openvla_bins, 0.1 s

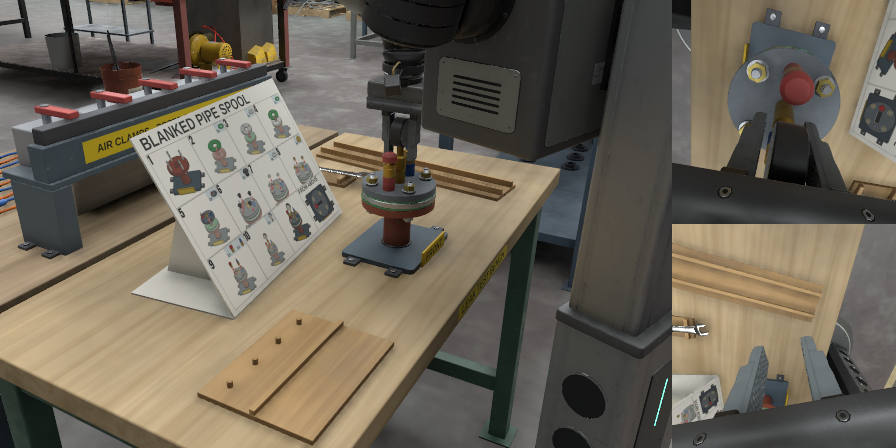R 304 -378 1330, 0 91 42, 99 6 -13, 32. L 110 -125 1106, 0 91 43, -86 -21 45, 33. Base. Camera 541, 0 -91 -42

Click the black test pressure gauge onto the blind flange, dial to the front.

128 128 128 128 128 128 75 128 117 123 128 128 128 76 128 128 128
